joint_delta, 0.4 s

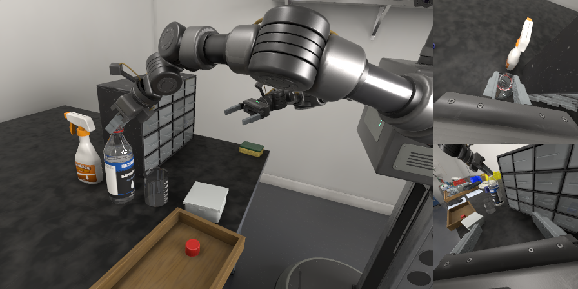R joints 57 38 -64 120 -22 -30 -105, 575 -32 188, 61 75 -25, 78 -63 0, 110. L joints 111 32 -118 66 -48 -5 -49, 799 359 232, 68 4 -73, 6 -100 0, 29. Torso joints 671. Camera 355 843 483, 28 -86 -42, -93 -35 8

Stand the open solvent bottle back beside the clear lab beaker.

R500500500499500500500500 L500500500499500501499531
